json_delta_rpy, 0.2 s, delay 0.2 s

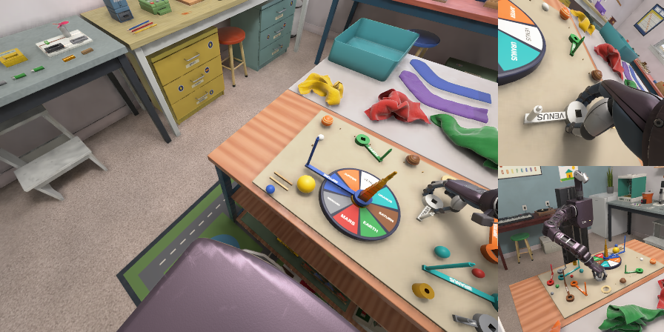R 573 -263 21, -1 0 -100, 80 60 -1, 36, tips 15 14 104, 21 63 105, 7 63 105, -8 36 47, -18 35 43. Base. Camera 107 38 520, 43 32 -85, 59 -80 0

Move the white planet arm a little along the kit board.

{"arm": {"grip": 0.36, "thumb": {"thumb_x": -4.0, "thumb_y": -39.1, "thumb_z": 14.0}, "index": {"index_x": 2.9, "index_y": 20.0, "index_z": 5.0}, "middle": {"middle_x": 1.7, "middle_y": 19.0, "middle_z": 6.0}}}
